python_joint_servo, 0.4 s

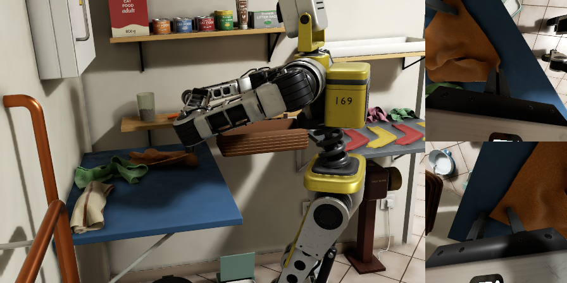R joints 70 30 -81 67 76 -81 -129, 545 -191 14, 1 4 -100, 26 97 4, 44. L joints 68 10 -79 89 58 -90 -36, 457 -30 67, 19 -7 -98, -92 34 -20, 3. Torso joints 442. Base. Camera -183 1299 588, 37 -87 -31, -92 -38 -5
right.servo_j([1.222, 0.517, -1.411, 1.161, 1.322, -1.407, -2.244])
right.gripper.move(0.044)
left.servo_j([1.182, 0.181, -1.371, 1.551, 1.017, -1.564, -0.624])
left.gripper.move(0.003)
torso.move(0.442)
base.move(0.000, 0.000, 0.000)

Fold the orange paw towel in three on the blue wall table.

right.servo_j([1.217, 0.503, -1.407, 1.148, 1.323, -1.399, -2.246])
right.gripper.move(0.031)
left.servo_j([1.182, 0.180, -1.371, 1.549, 1.017, -1.565, -0.625])
left.gripper.move(0.005)
